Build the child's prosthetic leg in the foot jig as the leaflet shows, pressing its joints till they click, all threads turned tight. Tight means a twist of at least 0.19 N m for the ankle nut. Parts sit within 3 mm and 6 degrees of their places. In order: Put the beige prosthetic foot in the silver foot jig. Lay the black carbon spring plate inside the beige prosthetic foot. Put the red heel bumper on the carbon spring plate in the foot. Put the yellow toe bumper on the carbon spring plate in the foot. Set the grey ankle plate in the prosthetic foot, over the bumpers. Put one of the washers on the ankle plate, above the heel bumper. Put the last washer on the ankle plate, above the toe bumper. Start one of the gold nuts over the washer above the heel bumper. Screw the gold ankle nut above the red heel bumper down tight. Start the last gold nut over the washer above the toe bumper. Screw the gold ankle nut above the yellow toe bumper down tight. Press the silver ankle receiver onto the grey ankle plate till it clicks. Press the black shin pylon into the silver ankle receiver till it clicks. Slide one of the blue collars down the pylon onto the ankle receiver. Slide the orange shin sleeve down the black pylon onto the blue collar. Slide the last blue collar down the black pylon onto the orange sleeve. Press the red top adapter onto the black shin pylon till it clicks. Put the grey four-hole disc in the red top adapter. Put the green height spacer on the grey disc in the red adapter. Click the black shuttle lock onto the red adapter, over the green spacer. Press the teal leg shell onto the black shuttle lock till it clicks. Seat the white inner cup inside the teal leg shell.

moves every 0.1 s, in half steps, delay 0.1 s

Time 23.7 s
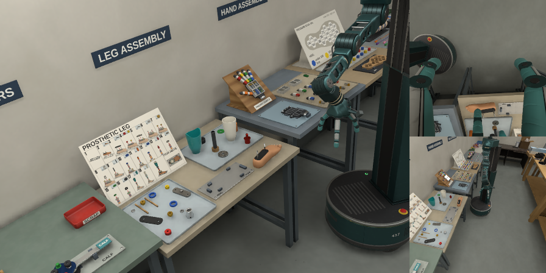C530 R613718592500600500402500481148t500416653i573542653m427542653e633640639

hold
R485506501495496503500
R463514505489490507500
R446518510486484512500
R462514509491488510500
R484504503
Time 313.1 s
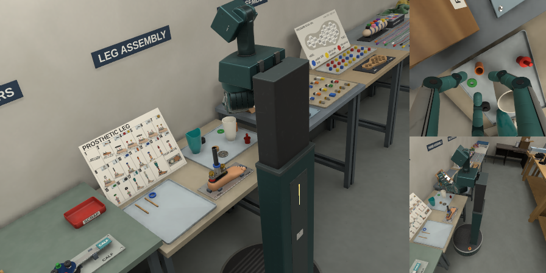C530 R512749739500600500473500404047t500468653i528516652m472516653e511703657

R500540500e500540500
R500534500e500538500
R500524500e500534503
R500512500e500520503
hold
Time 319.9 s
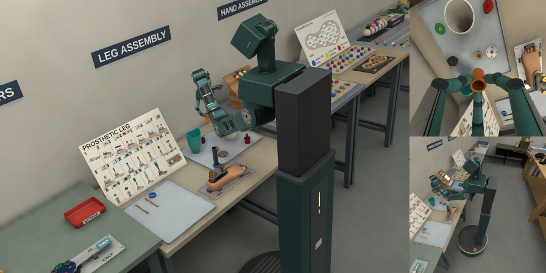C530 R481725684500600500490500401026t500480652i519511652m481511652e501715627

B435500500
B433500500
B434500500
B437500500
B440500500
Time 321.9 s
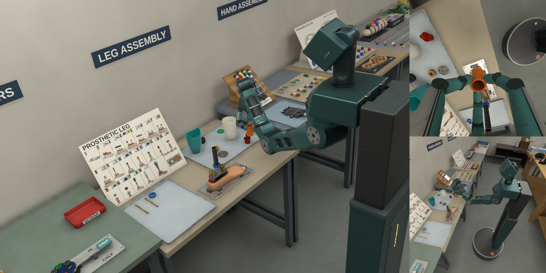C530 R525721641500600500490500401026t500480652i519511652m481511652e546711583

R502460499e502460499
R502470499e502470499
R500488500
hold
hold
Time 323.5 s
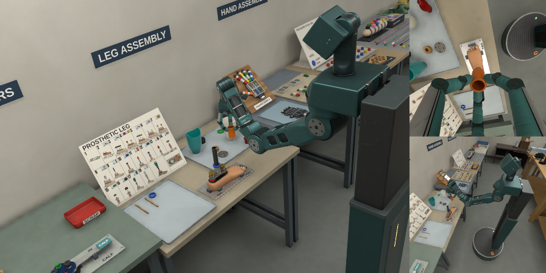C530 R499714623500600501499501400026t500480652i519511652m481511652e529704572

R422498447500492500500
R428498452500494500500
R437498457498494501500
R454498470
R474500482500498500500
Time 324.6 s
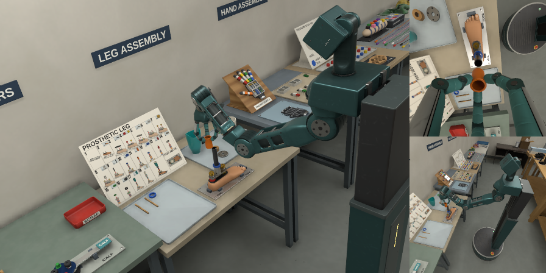C530 R477714608500600500506500400026t500480652i519511652m481511652e519700563

R521506511
R525510513
R521512511501500502500
R513514508
R504516502
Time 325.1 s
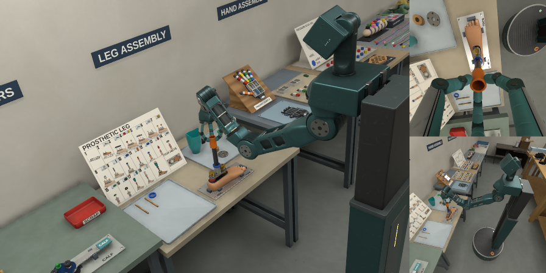C530 R483717611499600500506500400026t500480652i519511652m481511652e523704564

R498516501
R498514501
R500508500
hold
hold
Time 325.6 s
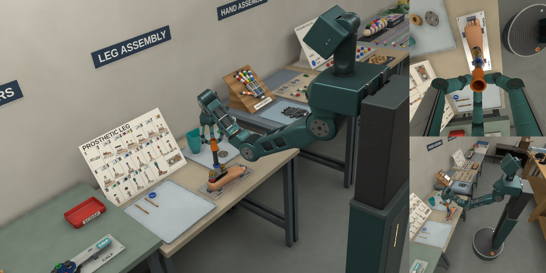C530 R483719612499600500506500400026t500480652i519511652m481511652e523705564

R500512500
R500528500
R500542500
R500550500
R500554500
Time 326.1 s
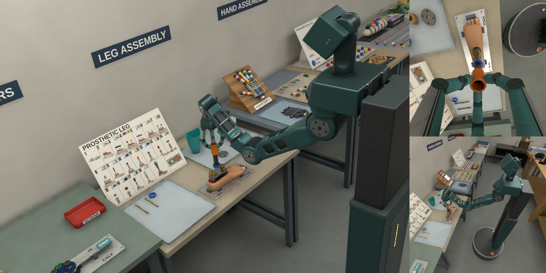C530 R482728612499600500506500400026t500480652i519511652m481511652e526710562

R500552500
R500544500
R500534500
R502524499
R500516500t500507497i490495496m509494496
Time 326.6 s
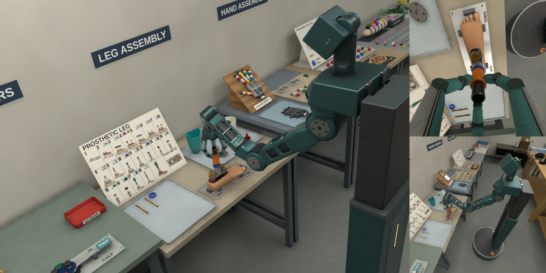C530 R483739612499600500506500400026t500480652i519511652m481511652e529715559

R500508500t500502499i497498499m503498499
Rt500499500i501500500m499500500
Rt500499500i501501500m499501500
Rt500498500i502501500m499501500
Rt500498500i502501500m498501500
Rt500494500i505503500m495503500
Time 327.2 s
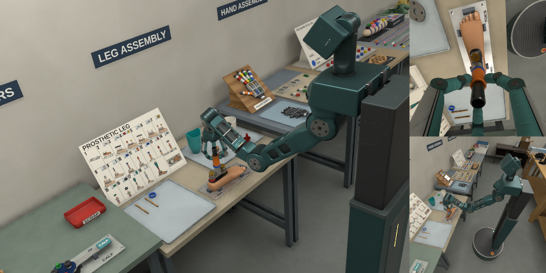C530 R483740612499600500506500400031t500477652i521512652m479512652e529715559

Rt500494500
Rt500495500
hold
hold
hold
R500482500
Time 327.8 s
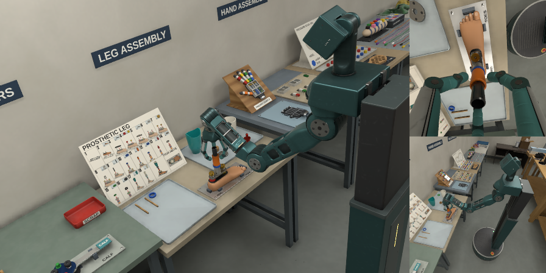C530 R483740612499600500506500400042t500471652i526515652m475515652e529715559

R500460500
R500434500
R500420497t500498500i502501500m498501500
R495432486500502500500
R487454470497506500500
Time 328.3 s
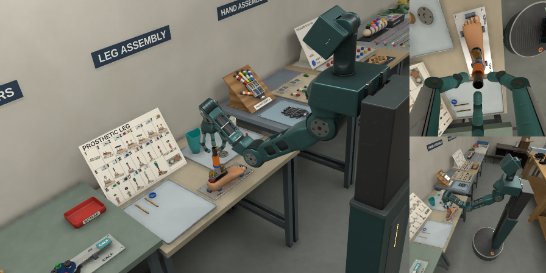C530 R482725611499600501505501400044t500470652i527515652m474515652e524708562

R477482447499510498500
R468506429500514500500
R465534421500516500500
R465552421499516498500
R464560419499518498500
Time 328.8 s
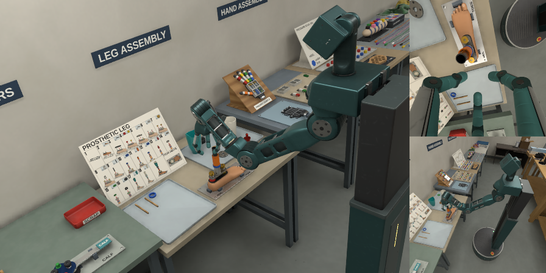C530 R475726594499600500494500400046t500469652i528516652m473516653e519711551

R464562419500518500500
R465562421500518500500
R466562423500518500500
R467566424500518500500
R467570427500518500500
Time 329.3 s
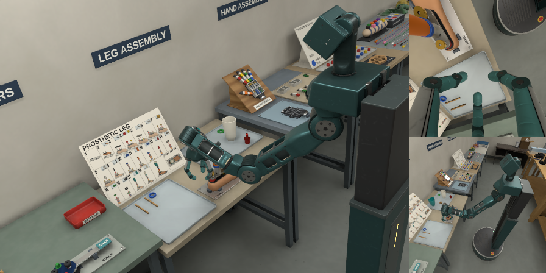C530 R465743572500600501477500403046t500469652i528516652m473516653e518715537

R471574432498518501500
R473578438498516501500
R477578447500516500500
R480570457500514500500
R485552471498510501500
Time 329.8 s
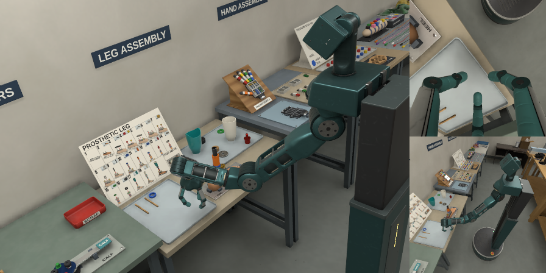C530 R458764555501600501461501408046t500469652i528516652m473516653e515714529

R492532483498506501500
R498514494500504500500
hold
hold
R500500500
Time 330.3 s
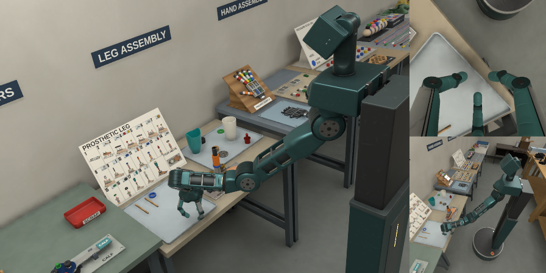C530 R456770552500600500457500410046t500469652i528516652m473516653e514713528

B501500500
B506500500
B516500500
B528500500
B540500500
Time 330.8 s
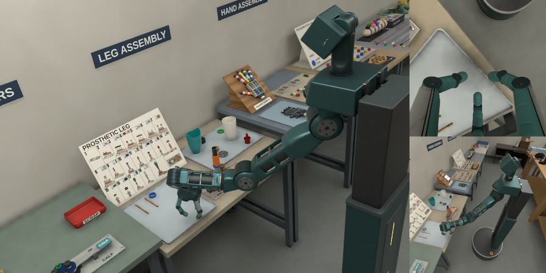C530 R452770556500600501457501410046t500469652i528516652m473516653e510713532

B549500500
B556500500
B561500500
B563500500
B564500499
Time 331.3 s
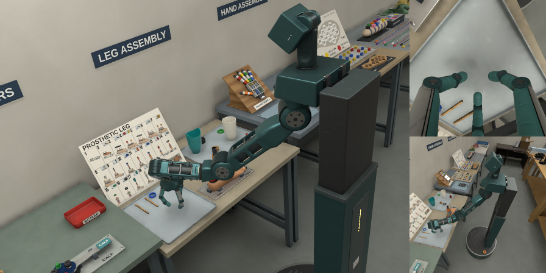C530 R430770578500600500457500410046t500469652i528516652m473516653e487713554

B563500499
B559500500
B552500500
B545500500
B535500500
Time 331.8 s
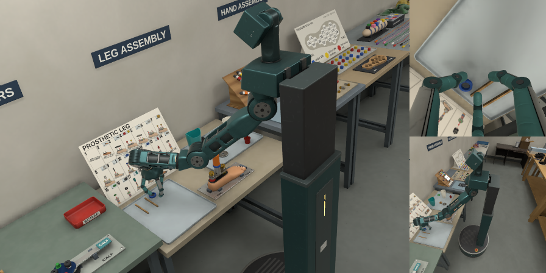C530 R407771600501600500457500410046t500469652i528516652m473516653e465713576

B525500500
B513500500
hold
hold
hold
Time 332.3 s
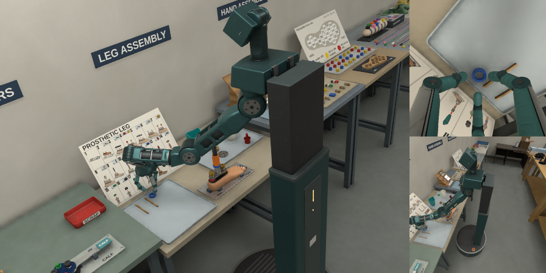C530 R403770605500600500457500410046t500469652i528516652m473516653e460713581

hold
hold
hold
hold
hold
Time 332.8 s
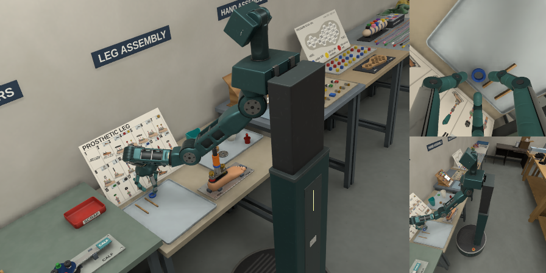C530 R403771605500600500457500410046t500469652i528516652m473516653e461713580

hold
hold
hold
hold
hold
R500508500500496500500i499499500m501499500
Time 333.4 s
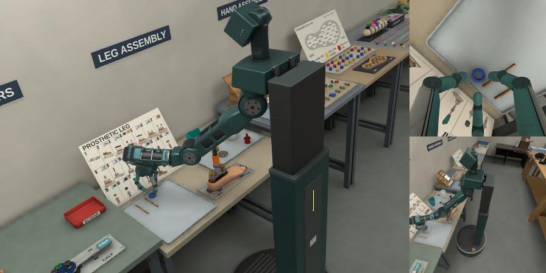C530 R403771605500600500457500410046t500469652i528516652m473516653e460713580

R500518500500494500500t500504499i495497498m506497498
R499530498500492500500t500502500i498499500m502499500
R497536500498492501500i498499499m503498499
R500532500498494501500t500505499i494497498m506497498
R500522500t500500501i501500501m499501501
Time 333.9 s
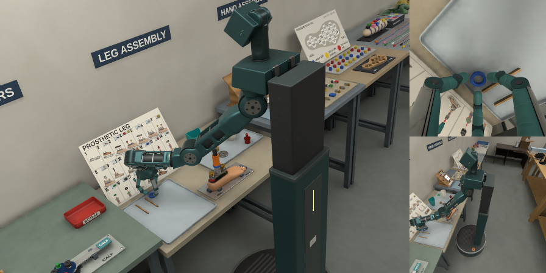C530 R402777604500600500463500407040t500471652i525514651m476514652e461713580

hold
R500502500t500497501
hold
Rt500503500i498499500m502499500
Rt500509500i493496500m507496500
Rt500507500i494497500m505497500
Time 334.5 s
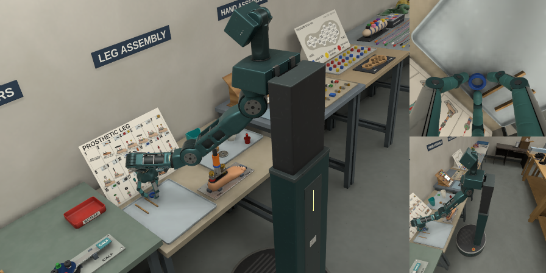C530 R402779604500600500463500407039t500473653i524514653m476514653e461713580

Rt500504498i494497498m506496498
Rt500506496i491495495m509495495
Rt500508496i489494494m512493494
Ri490494495m511494495
hold
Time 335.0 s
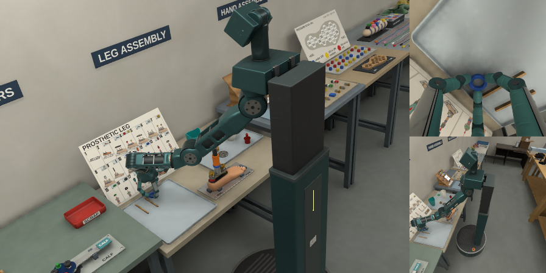C530 R402779604500600500463500407030t500477652i521512652m480512652e461713580

hold
R500494500
R500488500
R500490500
hold
hold
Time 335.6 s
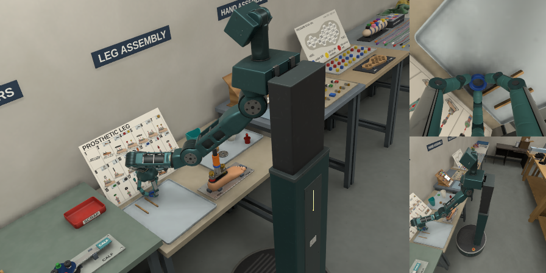C530 R402778604500600500463500407030t500477652i521512652m480512652e461714580

hold
R500494500e500494500
R500482500e500482500
R500470500e500470500
R500460500e500462500
R500452500e502460499
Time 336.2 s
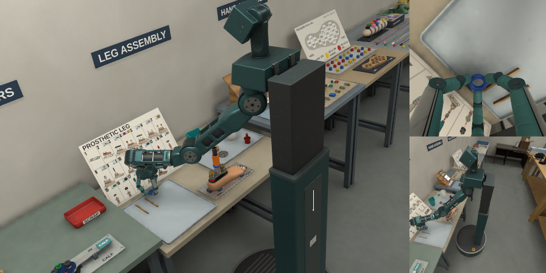C530 R402773604500600500463500407030t500477652i521512652m480512652e461708580

R500450500e502460499
R503456500e502460499
R500456500e500458500
R500460500e500460500
R500462500e500460500
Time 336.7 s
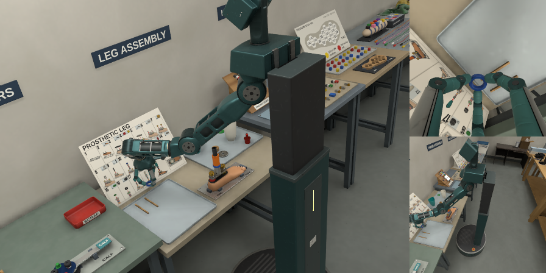C530 R402760604500600500463500407030t500477652i521512652m480512652e461697580

R500460500e500460500
R500462500e500460500
R500462500e500460500
R500462500e500460500
R500458500e500460500
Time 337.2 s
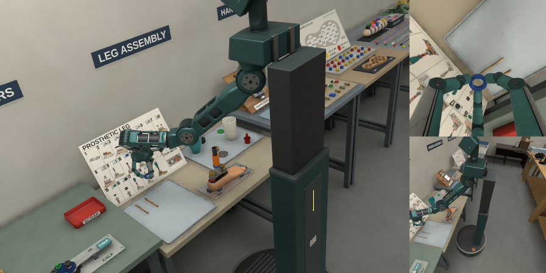C530 R402749604500600500463500407030t500477652i521512652m480512652e461686580

R500458500e500460500
R500462500e500460500
R500464500e500462500
R500464500e500462500
R500470500e500460500
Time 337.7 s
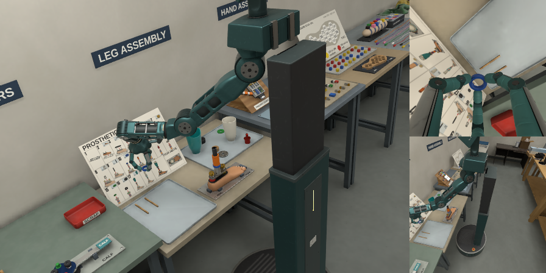C530 R402738604500600500463500407030t500477652i521512652m480512652e461675580

R500482500e500468500
hold
hold
hold
hold
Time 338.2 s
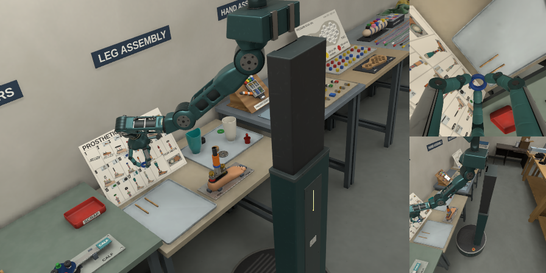C530 R402735604500600500463500407030t500477652i521512652m480512652e461671580

hold
R518496501500498500500
R540492502500494500500
R565488503500490500500
R585484503502486499500
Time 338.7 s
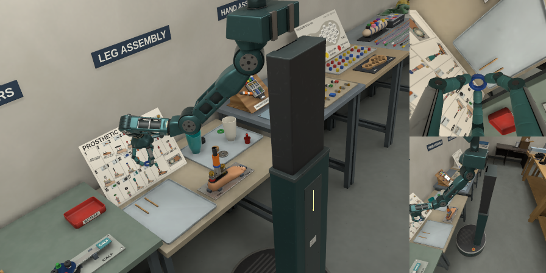C530 R410733605500600500467500405030t500477652i521512652m480512652e470680580

R599482505502484499500t500507498i491493496m510493495
R605480506500482500500i491493496m510493495
R606480504500482500500i491493496m510493495
R606482504500482497500i491493496m510493495
R606482504500482497500t500507497i491493496m509493495
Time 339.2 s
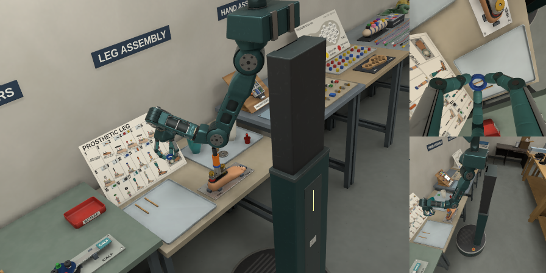C530 R438728606499600500483500401030t500477652i521512652m480512652e496696578

R605480506499484498500i491493496m509493496
R605480506500484500500i491493496m509493496
R605480506502482499500i491493496m509493496
R598482503500484497500i491493496m510493495
R588484503499486498500i491493496m510493495
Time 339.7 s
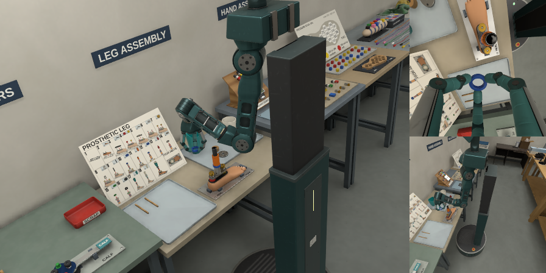C530 R467723607500600500499500400030t500477652i521512652m480512652e520702574

R565488503500488500500i491493496m509493495
R541492501502492499500i491493496m509493496
R520498500i491493496m509493496
R506500501i491493496m509493496
Ri491493496m509493496
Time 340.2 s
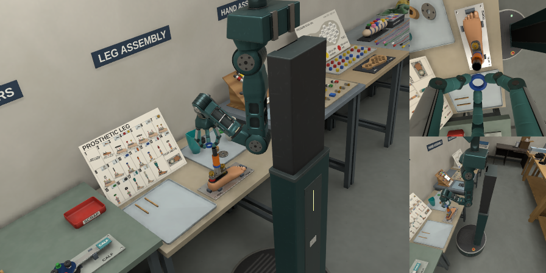C530 R478721607500600501506501400030t500477652i521512652m480512652e529703572

Ri491493496m509493496
Ri491493496m509493496
Ri491493496m509492496
Ri491493496m509492496
Ri491493496m509492496
Ri491493496m509492495
R506504505i491493496m509492495
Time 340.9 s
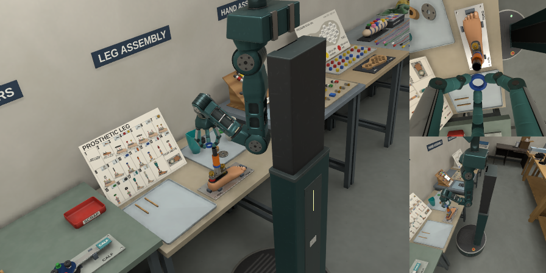C530 R478721607500600501505501400030t500477652i521512652m480512652e529703572

R515510513498500501500i491493496m509492495
R521516517i491493496m509492496
R522518516i491492496m509492496
R516518511499500498500i491492496m509492496
R505518504i491492496m509492496
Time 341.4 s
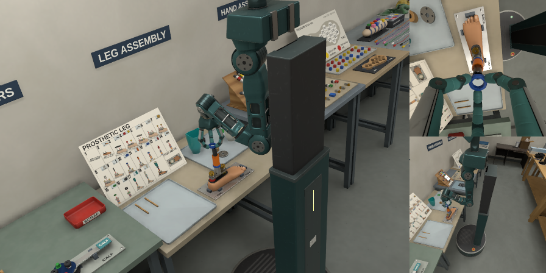C530 R482725611500600500505500400030t500477652i521512652m480512652e533702569

R500516503i491492495m509492495
R500514500i491492495m509492495
R500508500i491492495m509492495
Ri492492496m509492495
Ri492492496m509492495
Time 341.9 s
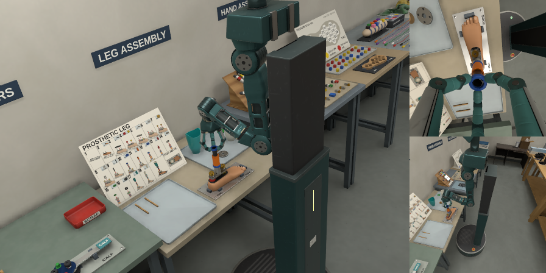C530 R482728611500600499506499400030t500477652i521512652m480512652e535702569

Ri492492496m509492495
R500500500i492492496m509492496
R500510500i492492496m509492496
R500522500i492492496m509492496
R500528500i492492496m509492495
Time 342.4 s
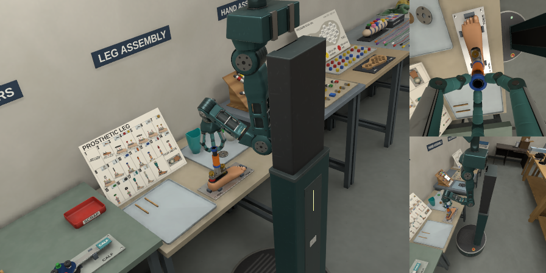C530 R482731611500600499505499400030t500477652i521512652m480512652e536702568

R502528499i492492496m509492495
R500524500i492492496m509492495
R500516500t500506498i493493497m508493497
R500508500t500502499i497497499m503497499
Rt500499500i501500500m499500500
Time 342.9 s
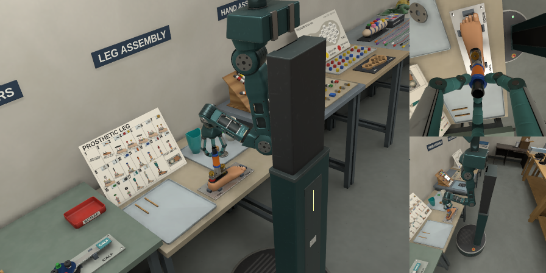C530 R482736611500600499506499400031t500477652i521512652m480512652e538702567

Rt500499500
Rt500498500i501501500m499501500
Rt500498500i502501500m498501500
Rt500496500i504502500m496502500
Rt500496500i503502500
Rm497502500
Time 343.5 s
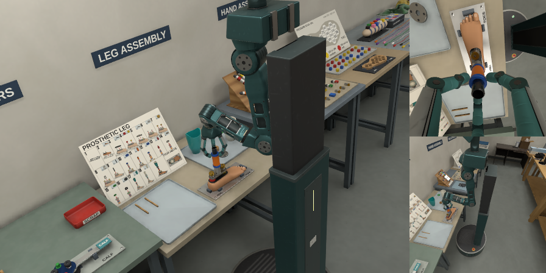C530 R482736611500600499506499400041t500472652i525515652m475514652e538702567

Rt500498500
hold
Ri501500500
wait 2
R500484500
R500466500
R500446500
